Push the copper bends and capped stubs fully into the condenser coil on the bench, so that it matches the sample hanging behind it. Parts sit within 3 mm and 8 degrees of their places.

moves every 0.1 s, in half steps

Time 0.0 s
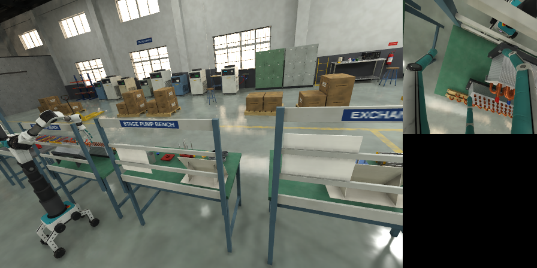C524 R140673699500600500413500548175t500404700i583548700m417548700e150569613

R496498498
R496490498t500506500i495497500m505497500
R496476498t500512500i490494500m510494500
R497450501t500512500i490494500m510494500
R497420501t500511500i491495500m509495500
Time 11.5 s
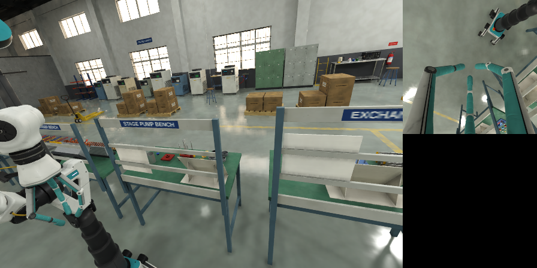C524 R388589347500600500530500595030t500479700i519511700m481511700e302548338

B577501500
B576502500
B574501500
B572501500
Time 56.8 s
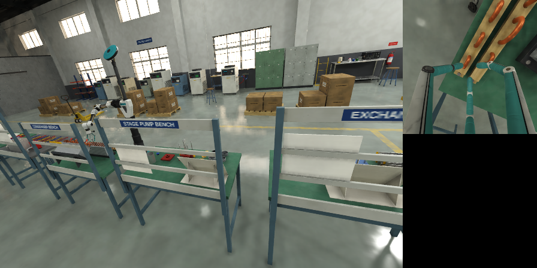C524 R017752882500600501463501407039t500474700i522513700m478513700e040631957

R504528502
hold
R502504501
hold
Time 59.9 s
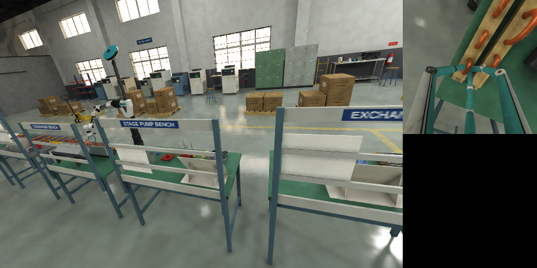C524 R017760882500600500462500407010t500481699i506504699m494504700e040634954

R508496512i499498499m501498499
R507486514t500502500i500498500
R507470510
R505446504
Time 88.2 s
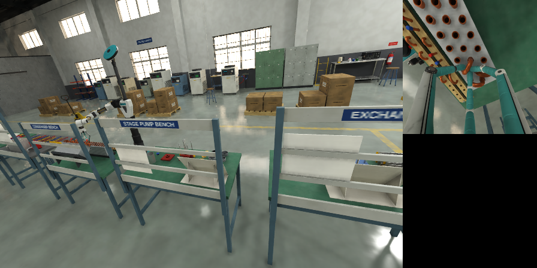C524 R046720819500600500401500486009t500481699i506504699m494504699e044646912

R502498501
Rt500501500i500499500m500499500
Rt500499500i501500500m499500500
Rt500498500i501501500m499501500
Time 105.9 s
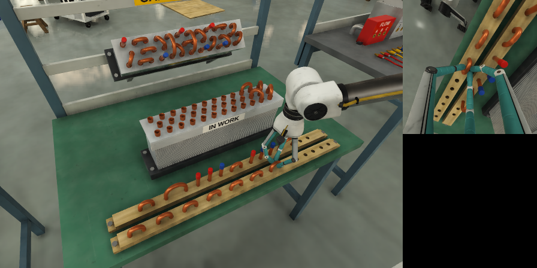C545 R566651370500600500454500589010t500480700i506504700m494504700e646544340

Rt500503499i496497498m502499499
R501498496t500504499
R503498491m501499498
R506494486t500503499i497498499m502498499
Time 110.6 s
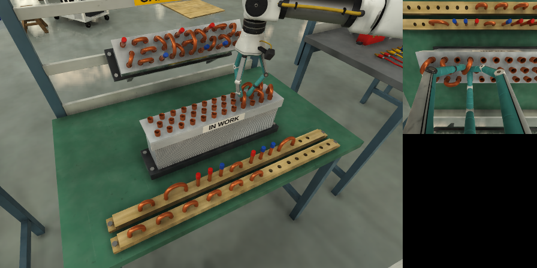C545 R537611408500600500400500504008t500481699i505503700m494504700e617537361

hold
hold
R499498496
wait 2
Rt500501500i499499500m501499500
Rt500501500i500500501m501500500
Rt500499500i501500500m499501500
Rt500498500i502501500m498501500
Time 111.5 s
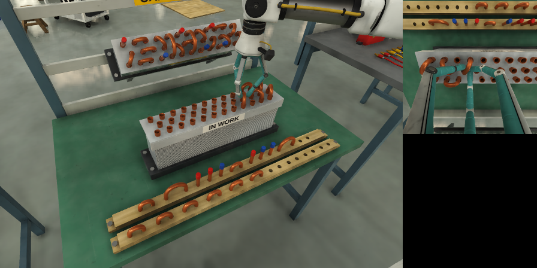C545 R537611408500600500400500504010t500480700i506504701m494504700e616537361

Rt500497500i502501499m497501500
Rt500497500i503501500m497501500
Rt500497500i508504500m492504500
Rt500499500i509505500m492505500
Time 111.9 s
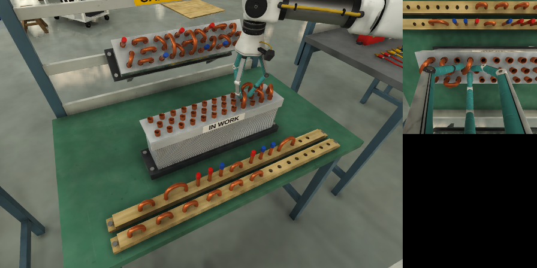C545 R537611408500600500400500504018t500476700i510506700m489506700e616537361

Rt500501500
Rt500503500
R499490498t500504500
R499480498
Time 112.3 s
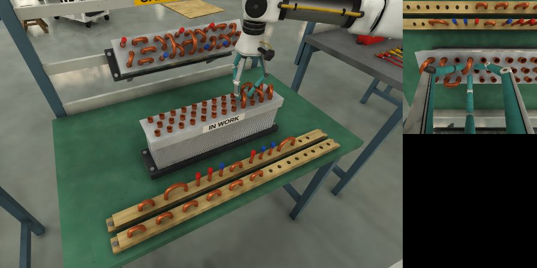C545 R537611408500600500400500504027t500479700i517510700m483510700e616537361

R499464490500504500500t500495500i506503500m494503500
R503454476500510500500
R506456458500520500500
R512470436500532500500t500499500
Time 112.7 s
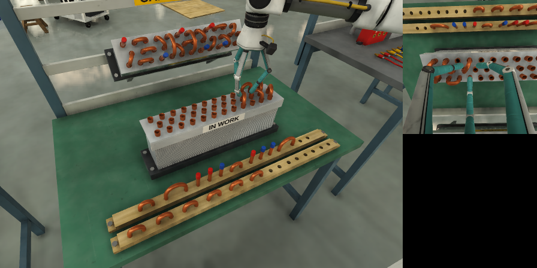C545 R538605406500600500400500509038t500474700i522513700m478513700e618535361

R514490421500540500500
R516504414500546500500e548500477
R516514414498546501500
R517522416498548501500
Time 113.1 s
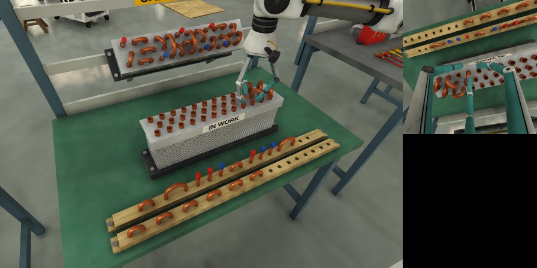C545 R540605393500600501405499532039t500474700i522513700m478513700e625535358

R517530418498548501500
R516538422498548501500
R518544426500546500500
R516552428500546500500
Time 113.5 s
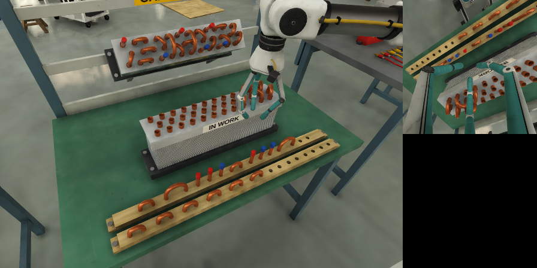C545 R543610382499600500416499554039t500474700i522513700m478513700e631537354

R517558430499546498500
R515560433500548500500
R516562435500548500500
R515564437500548500500
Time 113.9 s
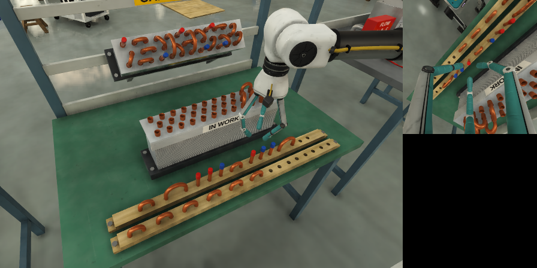C545 R546621369500600500435500576039t500474700i522513700m478513700e635542350

R514568444500542500500
R511576453500532500500
R507586467500520500500e507526483
R504594480
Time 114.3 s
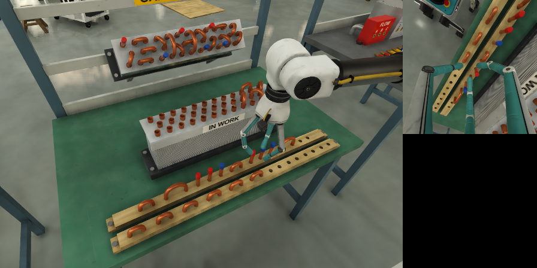C545 R548633361500600500452500588039t500474700i522513700m477513700e637547346

R502586491
R500568494
R499542496501500502500
R499522498
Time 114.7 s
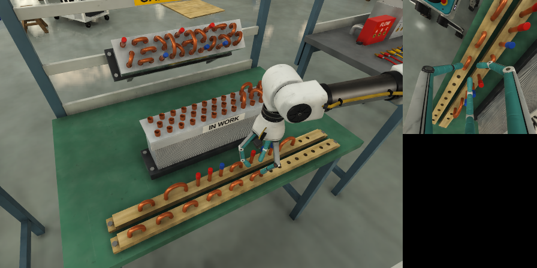C545 R549646360500600500454500589039t500474700i522513700m478513700e636551345

hold
hold
hold
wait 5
R499508496
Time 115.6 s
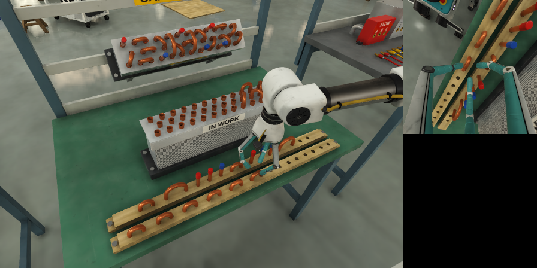C545 R549647361500600500454500589039t500474700i522513700m477513700e636552345

R499516496
R499520496
R499518498
R499512498
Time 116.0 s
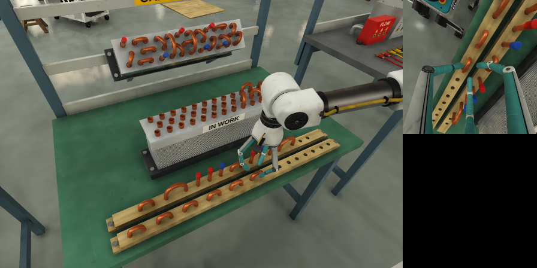C545 R549651360500600500454500589039t500474700i522513700m477513700e635553344

R499508496
hold
hold
hold
Rt500506500i495497500m505497500
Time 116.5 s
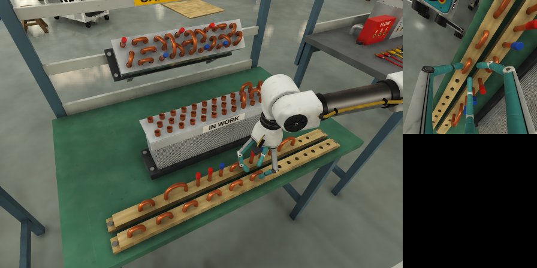C545 R549651360500600500454500589039t500474700i522513700m478513700e635554344

hold
Rt500506500i495497500m505497500
Rt500506500i495497500m505497500
Rt500506500i495497500m505497500
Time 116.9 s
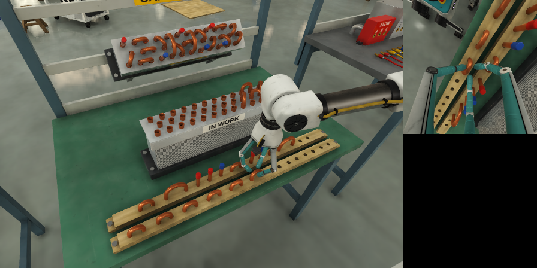C545 R549651360500600500454500589022t500483700i515509700m485509700e635554344

Rt500506500i495497500m505497500
Rt500500499i495497500m505497500
Ri495497499m505497499
R498498501i494497499m506497499
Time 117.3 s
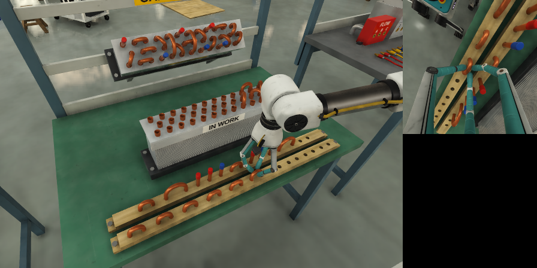C545 R549651360500600500454500589014t500482699i510505700m490506700e635554344

Ri499500500m505497500
Rt500503499i498499499m502498499
Ri500499499m499499499
R500498494i498499499m499499499
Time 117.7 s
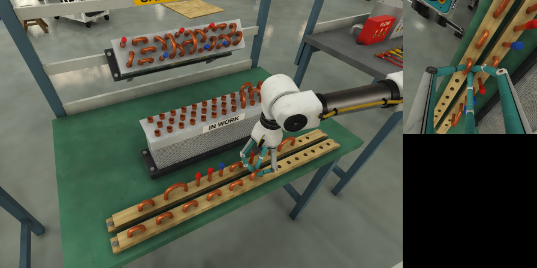C545 R549652360500600500454500589011t500482699i508505699m492505699e635554344

R503496489t500502500i499499500
R506490486
R505478488
R502456493
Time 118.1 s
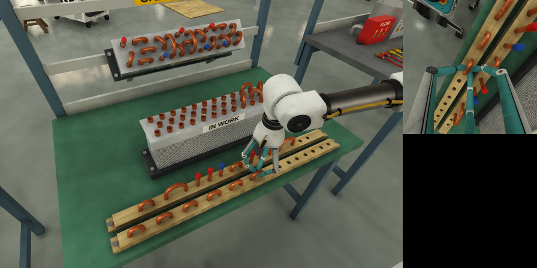C545 R550650359499600500454500589011t500482700i507505699m492505699e636553344

R499430496
R498404501i501498500m500498500
R494384508
R491378519499508498500
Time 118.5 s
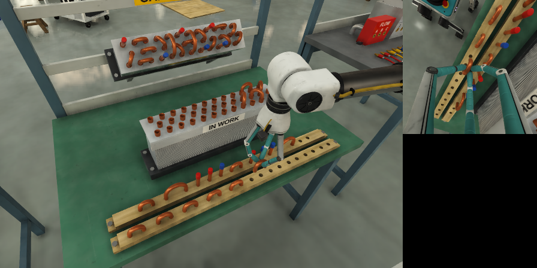C545 R549635360499600500454499589011t500482700i508505699m492505699e638548345

R484382532499522498500e497454524
R480394544499536498500
R476402553499546498500
R473408562500548500500
